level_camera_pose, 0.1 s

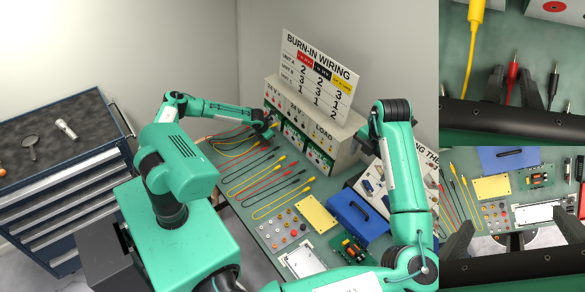R 395 788 601, 0 100 0, 50 0 -86, 110. L 166 1188 1086, 35 92 20, 51 0 -86, 23. Base. Camera 2004, -5 75 66, 100 7 0
R599697400500600500550500414110 L541797522535592520551500414023 B500500500

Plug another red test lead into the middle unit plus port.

L542797522535592520551500414006
